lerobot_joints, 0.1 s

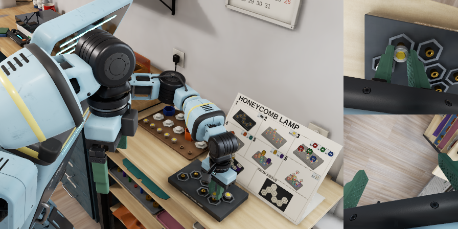R joints 11 140 53 98 -36 105 -134, 350 -254 500, 0 0 -100, 0 100 0, 110. L joints 110 25 -96 80 88 -81 105, 567 132 63, 0 0 -100, -76 65 0, 21. Torso joints 432. Base. Camera 509 -712 927, -10 83 -55, 99 15 4
{"right_j1.pos": 10.9, "right_j2.pos": 139.5, "right_j3.pos": 52.8, "right_j4.pos": 98.0, "right_j5.pos": -35.5, "right_j6.pos": 105.1, "right_j7.pos": -134.3, "right_grip.pos": 100, "left_j1.pos": 109.7, "left_j2.pos": 24.9, "left_j3.pos": -96.5, "left_j4.pos": 79.9, "left_j5.pos": 87.9, "left_j6.pos": -81.0, "left_j7.pos": 105.0, "left_grip.pos": 19, "t1.pos": 431.7, "forward.pos": 0.0, "left.pos": 0.0, "turn_left.pos": 0.0}

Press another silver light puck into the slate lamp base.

{"right_j1.pos": 10.9, "right_j2.pos": 139.5, "right_j3.pos": 52.8, "right_j4.pos": 98.0, "right_j5.pos": -35.5, "right_j6.pos": 105.1, "right_j7.pos": -134.3, "right_grip.pos": 100, "left_j1.pos": 109.0, "left_j2.pos": 24.8, "left_j3.pos": -96.7, "left_j4.pos": 79.5, "left_j5.pos": 87.3, "left_j6.pos": -80.4, "left_j7.pos": 104.8, "left_grip.pos": 0, "t1.pos": 431.7, "forward.pos": 0.0, "left.pos": 0.0, "turn_left.pos": 0.0}
